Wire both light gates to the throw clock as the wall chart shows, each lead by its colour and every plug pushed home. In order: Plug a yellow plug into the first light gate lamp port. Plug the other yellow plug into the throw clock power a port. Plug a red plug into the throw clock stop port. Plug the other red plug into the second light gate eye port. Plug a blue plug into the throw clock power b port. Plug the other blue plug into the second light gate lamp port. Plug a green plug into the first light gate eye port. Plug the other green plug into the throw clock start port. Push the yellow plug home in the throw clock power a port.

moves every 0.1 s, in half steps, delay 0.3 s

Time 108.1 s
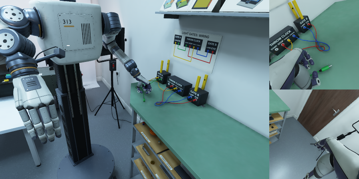C526 R439570337500600500567500425096t515488623i521606624m504606625r487607622l472604602e341540342 L519625489500597474400500498010t517471606i517435608m506457574r490460566l478461560e446549563

L501536474500502500500e508534481
L502532484
L501526492
L500524498
L498520500
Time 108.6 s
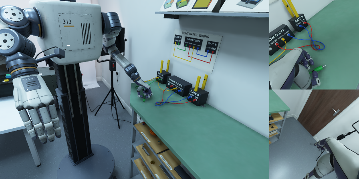C526 R439570337500600500567500425096t515488623i521606624m504606625r487607622l472604602e341539342 L519633484500597474400500499010t517471606i517435608m506457574r490460566l478461560e447557559

L500514500
L500506500
Li500499500
Lt501496501i501505500
hold
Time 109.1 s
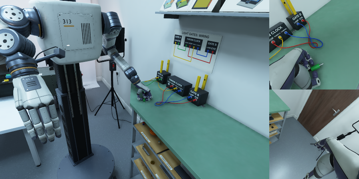C526 R439570337500600500567500425096t515488623i521606624m504606625r487607622l472604602e341539342 L519636483500596474400500499010t517471606i518436608m506457574r490460566l478461560e447559557

hold
Lt500497500i500505500
Li500505500
Lt500501500i499500500
Lt500498498i501503498m500500499r500500499l501500499
Lt500494496i501506496m500500497r500500497l501500497
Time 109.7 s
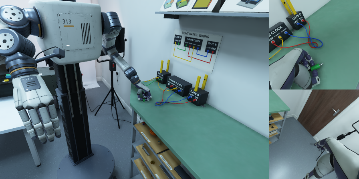C526 R439570337500600500567500425096t515488623i521606624m504606625r487607622l472604602e341539342 L519636483500596474400500499003t518467606i518441608m506457574r490460566l478461560e447559557

Lt501491496i502509496
Lm500500497r500500497l501500497
L500500502t501491497i502510496m500500497r500500497l501500498
L500494500m500500497l500500498
L500486500t501490496m500500497r500500497l500500498
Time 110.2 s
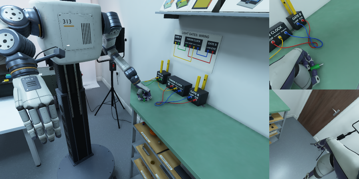C526 R439570337500600500567500425096t515488623i521606624m504606625r487607622l472604602e341539342 L519637483500597474400500499001t518465605i519443606m506457571r490460563l479461557e447559557

L500476500t501492496i500508496m500500497l500500498
L500470500t501495498i500505498m500500497r500499497l500499498
L500466500t501496498i500504498m500500497l500499498
L500468500m500499498r500499498l500499498
L500478500m500499498r500499499
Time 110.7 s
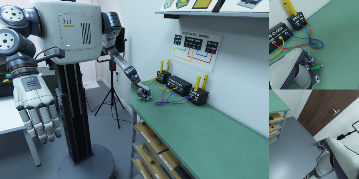C526 R439570337500600500567500425096t515488623i521606624m504606625r487607622l472604602e341539342 L519634483500597474400500499000t518466606i520444608m506457567r490460559l479461554e447558558

Lm500499499r500499499l500499499
hold
hold
L507498509500490500500r499499499e494504497
L514494518498476500500e481512488
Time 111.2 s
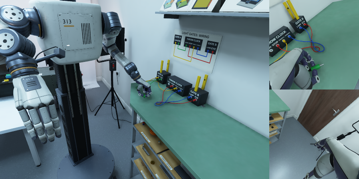C526 R439570337500600500567500425096t515488623i521606624m504606625r487607622l472604602e341539342 L519628484500597474400500499002t518466606i519443608m506456563r490458557l478459551e447555560

L523488531496458502500
L530484540496446504500
L533482546496438504500
L537482549498434504500i501506496r500499500e468554446
L537482549498432504500t501494498i501507496e486554448
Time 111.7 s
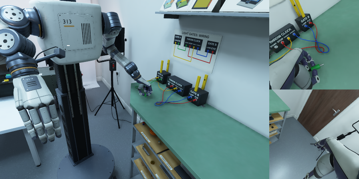C526 R439570337500600500567500425096t515488623i521606624m504606625r487607622l472604602e341540342 L522627487503596473401499485002t518466606i519443608m506455563r490458556l478458551e444557557

L537482549496432504500t500493497i501508495e516544466
L537484549496432504500t501492496i502509495e526546467
L539488549498432504500t501491496e535550462
L537494547498434504500t501490495i502510494e546546467
L537500547498434504500t501489496i501511494e554542468
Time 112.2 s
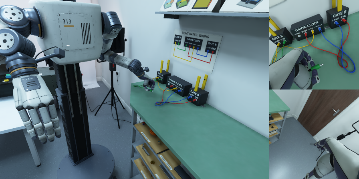C526 R439570337500600500567500425096t515488623i521606624m504606625r487607622l472604602e341540342 L531622499516595474427494431001t518466606i519443608m506455563r490457556l478458551e440571545

L539504549498432504500e554548456
L539508547496432504500e551552442
L539512547496432504500e553548440
L539514547496434504500t503489494
L539514549498434504500e563542431
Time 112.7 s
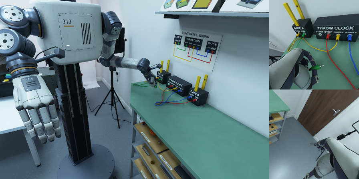C526 R439570337500600500567500425096t515488623i521606624m504606625r487607622l472604602e341539342 L541622512526595483476490404000t517465606i522444608m506455563r490457556l478458551e451582535

L539516549498434504500t503491495i499509494
L537516545498436504500t503490495i499510494
L539514543498442504500t503489494
L548512540498460502500
L556510539
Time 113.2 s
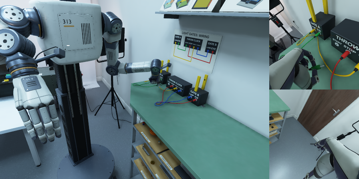C526 R439570337500600500567500425096t515488623i521606624m504606625r487607622l472604602e341540342 L549625523529595494526486405001t517465606i522444608m506455563r490457556l478458551e463590522

L553506530500496500500
L543502525e541488511
L527500513
Lt502492496i499508495m500499499
Lt502495498i499505498
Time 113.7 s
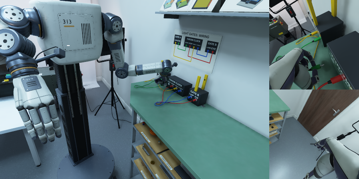C526 R439570337500600500567500425096t515488623i521606624m504606625r487607622l472604602e341540342 L561628532528596500552485416001t518465606i521444608m506455563r490457556l478458551e479591516

hold
Li501504498
Li500505497
hold
L502500502500502500500
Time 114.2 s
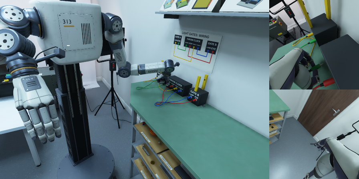C526 R439570337500600500567500425096t515488623i521606624m504606625r487607622l472604602e341540342 L564628534528596500552485416002t520466607i519443608m506455562r490457556l478458551e482590517

L506500503500504500500
L507498505500506500500
L509498505
L511498507
L513500508
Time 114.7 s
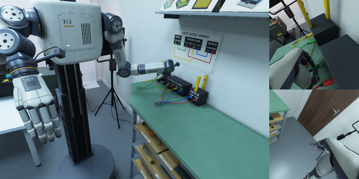C526 R439570337500600500567500425096t515488623i521606624m504606625r487607622l472604602e341540342 L564628534528596500551485415002t520466607i518443608m506455562r490457556l478458551e482590518

L513500508
L509500505
L507500505t501493497i501506496
Li501507496
Lt502491496i502508495
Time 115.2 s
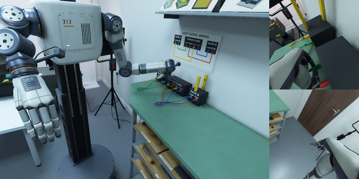C526 R439570337500600500567500425096t515488623i521606624m504606625r487607622l472604602e341540342 L567628536528596499550485414002t519466607i518443608m506455562r490457556l478458551e484589518

Lt502490495i502509495
Lt502489494i502510494
Li502511494
L504500500t502485492i503515491m500501501
L510500503500498500500t503482490i503518488
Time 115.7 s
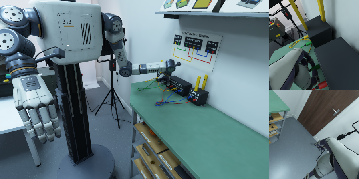C526 R439570337500600500567500425096t515488623i521606624m504606625r487607622l472604602e341540342 L567628536528596499550485415001t518465606i519443608m506455562r490457556l478458551e484589518

L515500506t503481489
L519500508502498500500
L521498511502498498500m500499500
L525498513500496498500
L525500513
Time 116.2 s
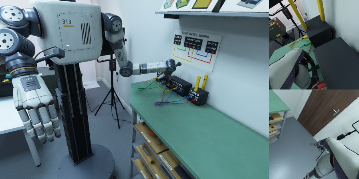C526 R438570337500600500567500425096t515488623i521606624m504606625r487607622l472604602e341540342 L568628536528596500550485415000t518465606i519444608m506455563r490457556l478458551e485589518

L519500508
Lt504482489
hold
hold
L508500503
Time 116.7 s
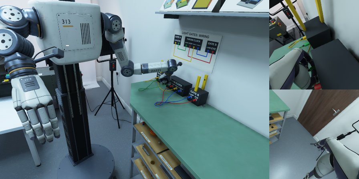C526 R438570336500600500567500425096t515488623i521606624m504606625r487607622l472604602e341540342 L570628537528596500552485416000t516464606i518443608m506455563r490457556l478458551e488588517

L502500500500500500500t504486492i503515491
L500502500t501495498i501505498
Lt500501500i500499500
Lt499504501i499497500
Lt500503500
